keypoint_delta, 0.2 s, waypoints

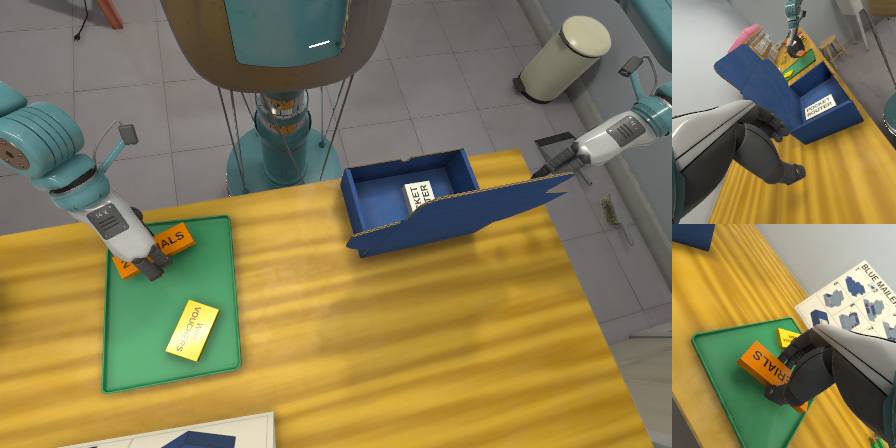R -231 569 135, 1 100 -2, 56 -2 -83, 36, tips 15 19 124, 21 69 125, 4 69 125. L 445 486 277, -14 99 -9, 82 17 54, 52, tips 15 -13 124, 21 -80 125, 4 -80 126. Base. Camera 1449, 12 94 32, 99 -12 0

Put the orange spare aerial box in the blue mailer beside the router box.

R535462510504499485497500517t501511498i500494498m500497499 L500500500497500498504501502t500500500i500500500m500500500 B500500500
